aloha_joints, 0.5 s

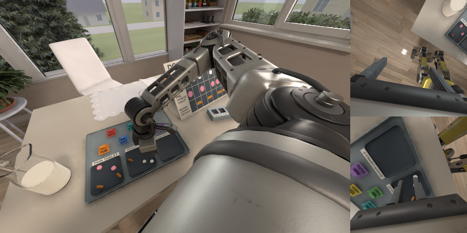R joints 95 48 -116 131 -103 72 28, 310 -165 816, 0 -1 -100, -83 57 0, 25. L joints 35 127 -3 129 136 -96 28, 221 337 1107, 0 0 -100, 0 -100 0, 110. Torso joints 359. Base. Head -48 46. Camera 94 -60 1233, 47 -52 -72, -74 -67 0
[0.610, 2.221, -0.057, 2.247, 2.381, -1.676, 0.493, 1.00, 1.651, 0.839, -2.018, 2.281, -1.792, 1.250, 0.496, 0.23, 0.359, 0.000, 0.000, 0.000, -0.839, 0.800]

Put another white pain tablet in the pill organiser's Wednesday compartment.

[0.611, 2.220, -0.059, 2.247, 2.381, -1.677, 0.493, 1.00, 1.581, 0.669, -2.016, 2.175, -1.827, 1.210, 0.581, 0.23, 0.359, 0.000, 0.000, 0.000, -0.839, 0.800]
